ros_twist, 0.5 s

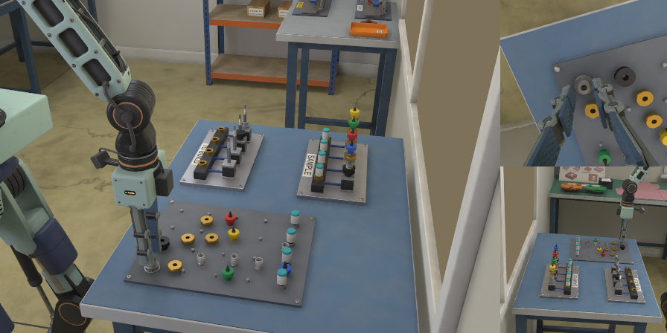R 449 -68 38, 1 0 -100, -13 99 0, 26. Base. Camera 863 -750 673, -27 82 -51, 95 31 0

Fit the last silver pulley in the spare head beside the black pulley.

twist: {linear: {x: 0.000, y: 0.000, z: -0.021}, angular: {x: 0.00, y: 0.00, z: 0.00}}
gripper: {position: 0.026}
cmd_vel: {linear: {x: 0.000, y: 0.000}, angular: {z: 0.000}}
